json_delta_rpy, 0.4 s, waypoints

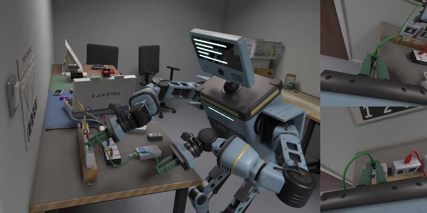R 792 -31 145, 85 -16 -49, -18 -98 2, 11. L 608 168 103, 86 -15 -49, -17 -98 0, 15. Base. Camera 1036 801 630, -50 -79 -35, -86 50 9

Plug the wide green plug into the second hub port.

{"right": {"position": {"x": 0.0, "y": 1.0, "z": -10.2}, "grip": 0.00}, "left": {"position": {"x": 0.0, "y": -0.1, "z": 0.0}, "grip": 0.00}, "base": {"forward": 0.0, "left": -0.1, "turn_left": 0.0}}
